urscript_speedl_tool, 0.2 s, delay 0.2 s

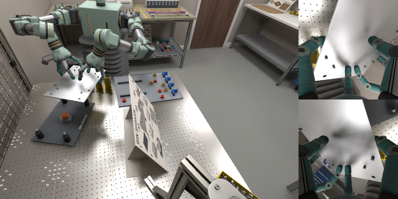R -383 550 751, 39 89 -23, -32 37 87, 94, tips 0 -55 147, 47 27 146, -48 27 146. L -294 550 736, -43 90 -10, -57 -36 -74, 94, tips 0 55 146, 47 -27 147, -48 -28 147. Base. Camera 767, 4 69 72, 100 -6 0

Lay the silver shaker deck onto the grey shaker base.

speedl(in_tool([0.159, -0.045, 0.053, 0.00, 0.00, 0.00]), a=5) # right
rq_move(93) # right
set_thumb([0.000, 0.000, 0.000]) # right
set_index([0.000, 0.000, 0.000]) # right
set_middle([0.008, 0.008, 0.003]) # right
speedl(in_tool([0.022, 0.123, 0.120, 0.01, 0.03, -0.03]), a=5) # left
rq_move(113) # left
set_thumb([0.000, 0.000, 0.000]) # left
set_index([0.000, 0.000, 0.000]) # left
set_middle([0.002, 0.007, 0.001]) # left
set_base([0.000, 0.000, 0.00])
